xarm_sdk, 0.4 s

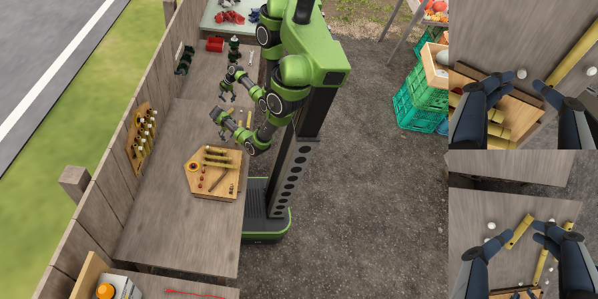R 251 -443 896, -16 1 -99, -99 -5 16, 30, tips 0 -25 145, 12 23 146, -12 23 146. L 258 -151 850, 0 0 -100, -96 -27 0, 29, tips 0 24 145, 12 -23 147, -12 -23 146. Base. Camera 346 1009 2225, -4 -61 -79, -100 1 4
right.set_servo_cartesian([250.7, -442.8, 895.8, 171.0, 0.9, -87.5])
right.set_gripper_position(204)
right.move_thumb(0.0, -24.5, 145.3)
right.move_index(11.5, 23.0, 146.4)
right.move_middle(-11.5, 22.8, 146.5)
left.set_servo_cartesian([257.9, -151.4, 850.5, 180.0, -0.1, -74.1])
left.set_gripper_position(198)
left.move_thumb(0.0, 23.7, 144.9)
left.move_index(11.5, -22.6, 146.5)
left.move_middle(-11.5, -23.1, 146.2)
base.move(0.0, 0.0, 0.0)

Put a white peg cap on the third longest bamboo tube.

right.set_servo_cartesian([135.2, -386.8, 867.4, 169.5, 0.2, -97.2])
right.set_gripper_position(206)
right.move_thumb(0.0, -25.0, 145.4)
right.move_index(11.5, 22.9, 146.4)
right.move_middle(-11.5, 22.8, 146.4)
left.set_servo_cartesian([257.4, -151.1, 850.2, 179.9, -0.2, -74.1])
left.set_gripper_position(202)
left.move_index(11.5, -22.7, 146.5)
left.move_middle(-11.5, -23.2, 146.1)
base.move(0.1, 0.0, 0.0)
